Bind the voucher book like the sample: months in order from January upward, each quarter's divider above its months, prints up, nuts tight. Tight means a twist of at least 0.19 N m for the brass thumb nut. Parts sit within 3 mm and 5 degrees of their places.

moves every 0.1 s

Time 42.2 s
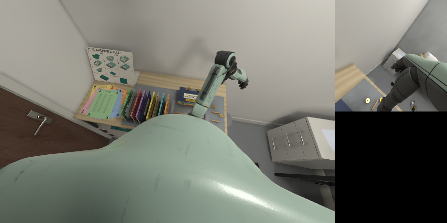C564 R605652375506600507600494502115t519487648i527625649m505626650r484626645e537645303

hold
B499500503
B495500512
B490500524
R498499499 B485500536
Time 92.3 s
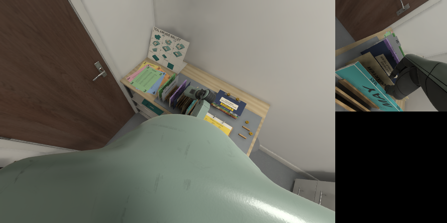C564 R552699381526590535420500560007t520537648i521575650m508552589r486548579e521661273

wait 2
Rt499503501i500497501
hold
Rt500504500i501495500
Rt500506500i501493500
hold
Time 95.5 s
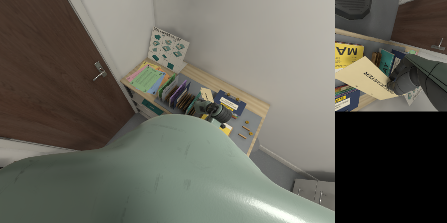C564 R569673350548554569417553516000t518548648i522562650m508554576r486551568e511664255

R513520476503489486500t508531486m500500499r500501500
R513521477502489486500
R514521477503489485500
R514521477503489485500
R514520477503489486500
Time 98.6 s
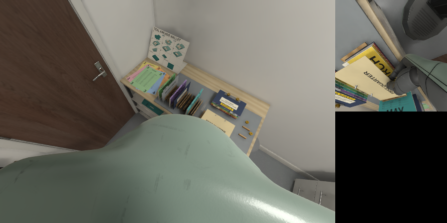C564 R590713316519518597470595488000t519549648i522562650m508554576r486552568e500664250

R501508501490500508500
R501508502491500508500
R501504501494500504500
hold
hold
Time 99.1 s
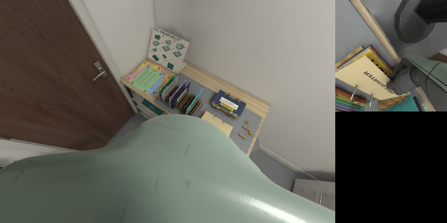C564 R591716316517530594462590478000t519549648i522562650m508554576r486552568e505664250

Rt508524490i505476489
Rt502508497i501492497
R500501500t500499500i500501500
hold
R500500500
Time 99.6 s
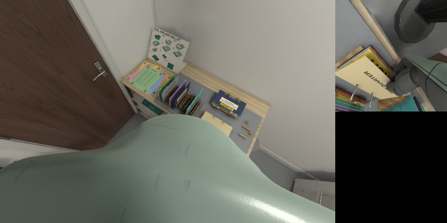C564 R591716316517530594462590478000t518546648i522564650m508554576r486552568e505664250

Rt501500500i500500499
Rt501498500i500502500
R500500500t501493500i499508499m500499503r500498503
Rt501489500i498513499m500499505r500497507
Rt501492501i499509500m500497507r500497508
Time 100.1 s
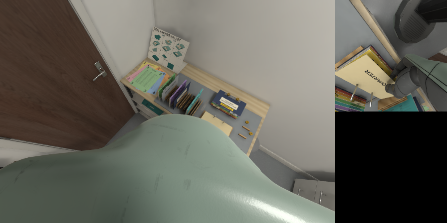C564 R591716316517530594462590478006t519538648i521574649m508553579r486549573e505664250

Rt500497501m500499508r500499507
Ri500500501m500501505r500500505
Rt500501500m500502504r500500503
R500499500498500500500m500500503
R500498500496499500500i500499500m499500503r500500501
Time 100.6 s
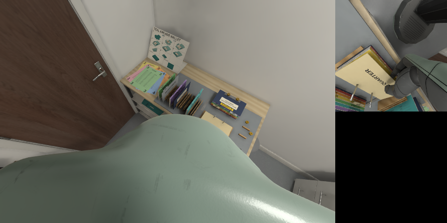C564 R591716316516532593462589476008t520537649i521576651m508552588r486549579e505664250

R501498501494498500500
R501499501491497500500m500500502
R500499500489496499500m500500501
R499500499489496499500
R494500493492497500500
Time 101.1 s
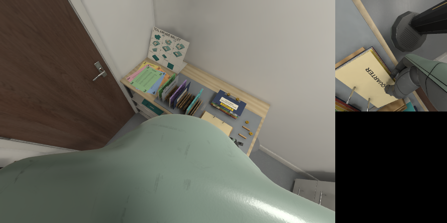C564 R590716315511548587465584458008t520537649i521576651m508552589r486549579e509664251

R488498487495499500500
R478490490497503502500
R470481498498507506500
R466474511498510509500
R465470522497513510500
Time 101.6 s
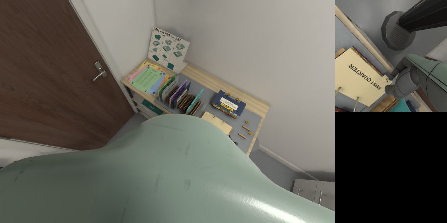C564 R576707315517555582452577458008t520537649i521576651m508552589r486549580e501664248

R466470528498514511500
R467470531499514512500
R468472533498514512500
R469474535498513512500
R469475537499513512500
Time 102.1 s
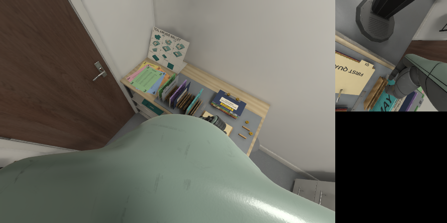C564 R559692332526563573428563471008t520537649i521576651m508552589r486549580e503664247

R470477538499514512500
R470479539499514512500
R470481540499514511500
R471483542499514511500
R471485543499514512500
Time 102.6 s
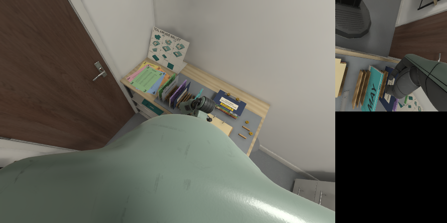C564 R543682353532572562412546493008t520537649i521576651m508552589r486549580e511664257

R471488544499514512500
R472490545499514512500
R472492545499514512500
R472494546499515512500
R472495547499515511500
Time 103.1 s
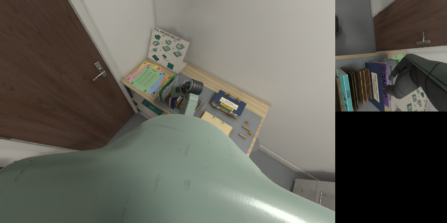C564 R527678376532581549405527518008t520537649i521576651m508552589r486549580e515661273

R472497547499514511500
R472499547499514511500
R473501547500515511500
R474505547500515511500
R475510546499515511500
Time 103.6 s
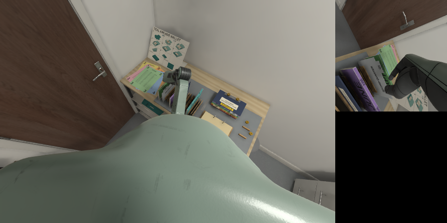C564 R514679399529588539410511541008t520537649i521576651m508552589r486549580e514656290

R476518544499515510500
R478525540500514509500
R484531528501510506500
R491533516501505504500
R497529507501502502500
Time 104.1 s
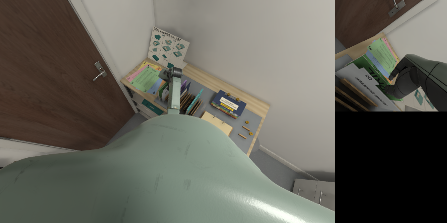C564 R504695416524592530420501560008t520537649i521576651m508552589r486549580e511652299

R500521502
R500512500
hold
hold
hold
Rt500504500i500495500
